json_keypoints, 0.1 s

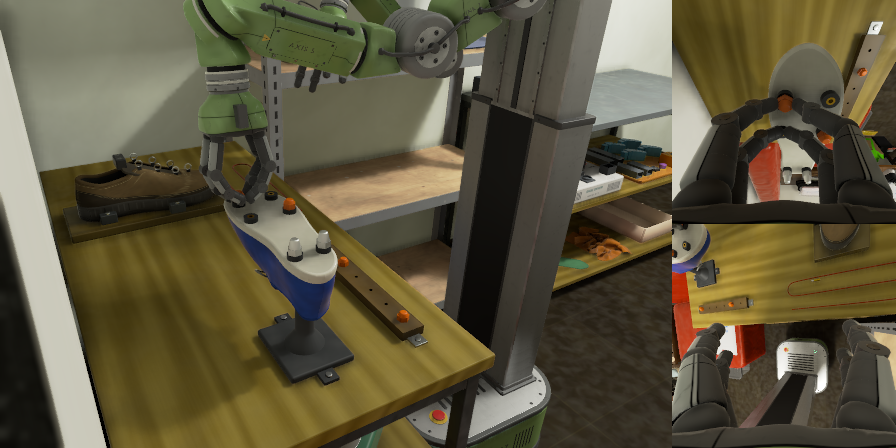R 344 -164 268, 37 32 -87, 0 -94 -34, 126, tips 18 -74 147, 18 74 147, -18 74 147, -18 -74 147. L 640 163 195, 0 17 -98, -100 -1 -1, 12, tips 19 15 147, 18 -13 147, -18 -8 144, -18 7 144. Base. Camera 872 878 538, -43 -77 -47, -88 47 2
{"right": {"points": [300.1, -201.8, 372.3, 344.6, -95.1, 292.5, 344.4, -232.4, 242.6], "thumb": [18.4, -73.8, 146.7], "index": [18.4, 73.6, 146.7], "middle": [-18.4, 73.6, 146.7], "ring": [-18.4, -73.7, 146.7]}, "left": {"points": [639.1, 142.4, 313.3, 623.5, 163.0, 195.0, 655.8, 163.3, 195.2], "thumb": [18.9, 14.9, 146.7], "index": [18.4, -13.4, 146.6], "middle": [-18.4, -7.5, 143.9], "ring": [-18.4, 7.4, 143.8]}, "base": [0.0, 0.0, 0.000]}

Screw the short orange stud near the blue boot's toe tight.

{"right": {"points": [299.8, -201.5, 372.5, 344.4, -94.9, 292.6, 344.1, -232.3, 242.8]}, "left": {"points": [637.6, 142.2, 313.4, 637.4, 164.9, 195.1, 655.7, 156.8, 195.2], "thumb": [18.8, 0.3, 139.9], "index": [18.4, 7.5, 136.0], "middle": [-18.4, 6.1, 137.1], "ring": [-18.4, -6.2, 137.0]}}
